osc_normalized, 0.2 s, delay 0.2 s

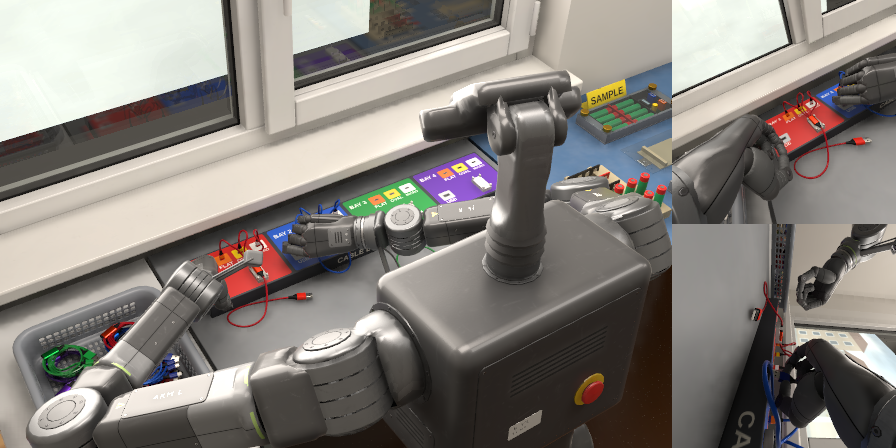R 579 -13 48, 85 21 -48, -7 96 28, 0, tips 16 37 103, 19 60 109, 7 45 63, -10 43 56, -22 42 51. L 497 169 68, 6 -35 -94, -99 12 -11, 0, tips 17 -40 106, 19 -52 108, 6 -44 68, -10 -42 61, -22 -41 55. Base. Camera -482 551 1160, 64 -39 -67, -52 -85 0

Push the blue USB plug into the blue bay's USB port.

[-0.009, 0.004, -0.004, -0.031, -0.023, 0.033, 1.00, 0.000, 0.000, 0.000, 0.000, 0.000, 0.000, 0.000, 0.000, 0.000, 0.000, 0.000, 0.000, 0.000, 0.000, 0.000, 0.001, 0.002, -0.001, 0.000, 0.000, 0.000, 1.00, 0.000, 0.000, 0.000, 0.000, 0.000, 0.000, 0.000, 0.000, 0.000, 0.000, 0.000, 0.000, 0.000, 0.000, 0.000, 0.000, 0.000, 0.000]
